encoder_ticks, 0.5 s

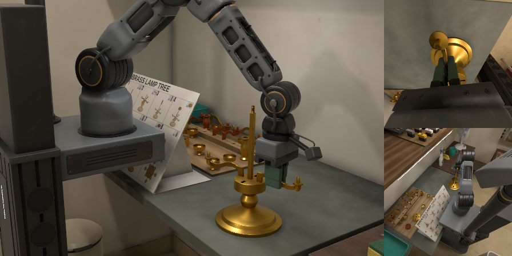R joints 63 42 98 0 41 -167, 279 -425 125, 0 1 -100, -97 -24 0, 6. Torso joints 575. Base. Camera -419 -1150 533, 53 80 -28, 84 -55 1
2763,2526,3162,2051,2510,149,6,575,0,0,2048

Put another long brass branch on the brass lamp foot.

2762,2526,3164,2050,2507,149,18,575,0,0,2048
